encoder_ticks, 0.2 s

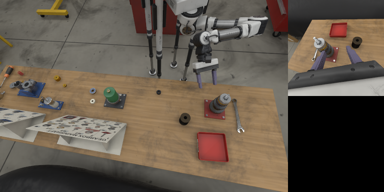R joints -54 99 63 140 113 92 -78, 673 -104 1023, 76 -8 -65, -11 -99 -1, 65. Torso joints 539. Base. Camera 943 -468 1715, -43 5 -90, 32 94 -10
1436,3175,2769,3636,3334,3092,1159,65,539,0,0,2048

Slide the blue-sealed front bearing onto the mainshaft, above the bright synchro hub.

1495,3192,2740,3644,3298,3079,1171,60,539,0,0,2048
